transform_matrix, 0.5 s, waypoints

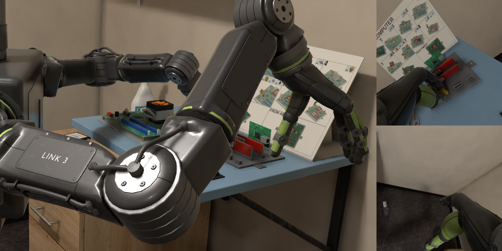R 539 -241 993, 0 0 -100, 100 0 0, 96, tips 15 -12 123, 21 106 124, 4 106 125, -13 107 122, -28 104 102. L 506 325 822, 5 4 -100, -86 -50 -6, 3, tips 15 -38 124, 23 -56 125, 6 -56 125, -10 -40 61, -21 -40 55. Base. Camera 232 -997 1253, 14 95 -28, 99 -13 7
right matrix: 0.000 1.000 -0.003 0.539 1.000 0.000 0.000 -0.241 0.000 -0.003 -1.000 0.993; gripper: 0.096; thumb: 0.015 -0.012 0.123; index: 0.021 0.106 0.124; middle: 0.004 0.106 0.125; ring: -0.013 0.107 0.122; little: -0.028 0.104 0.102
left matrix: 0.500 -0.865 0.048 0.506 -0.866 -0.498 0.037 0.325 -0.008 -0.060 -0.998 0.822; gripper: 0.003; thumb: 0.015 -0.038 0.124; index: 0.023 -0.056 0.125; middle: 0.006 -0.056 0.125; ring: -0.010 -0.040 0.061; little: -0.021 -0.040 0.055
base: 0.000 0.000 0.000

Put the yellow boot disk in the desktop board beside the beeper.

right matrix: 0.000 1.000 -0.001 0.538 1.000 0.000 -0.001 -0.241 -0.001 -0.001 -1.000 0.993
left matrix: 0.500 -0.865 0.048 0.503 -0.866 -0.499 0.037 0.327 -0.008 -0.060 -0.998 0.840; gripper: 0.000; thumb: 0.017 -0.056 0.118; index: 0.021 -0.047 0.121; middle: 0.005 -0.048 0.121; ring: -0.010 -0.041 0.057; little: -0.021 -0.041 0.052
